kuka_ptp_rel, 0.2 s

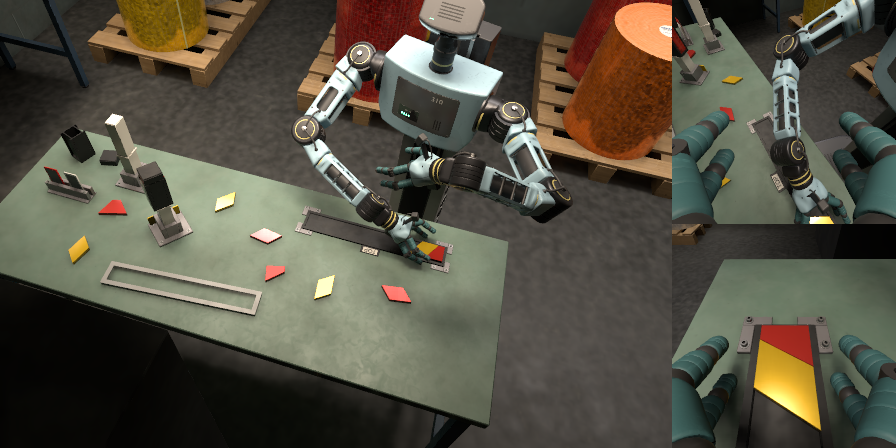R joints 58 16 -92 89 -74 34 -149, 342 179 34, -23 82 -53, 96 28 0, 90, tips 19 -53 131, 19 53 131, -19 50 132, -19 -51 132. L joints 83 46 -54 97 -48 85 -136, 422 64 391, -22 -79 -57, -96 27 0, 89, tips 19 53 131, 19 -53 131, -19 -53 131, -19 53 131. Torso joints 640. Base. Camera 1254 347 1297, -53 -28 -80, -53 85 5

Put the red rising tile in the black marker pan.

R: PTP_REL {A1 1.14, A2 0.40, A3 0.03, A4 1.29, A5 -0.26, A6 0.11, A7 1.62}
R: GRIP(90.2)
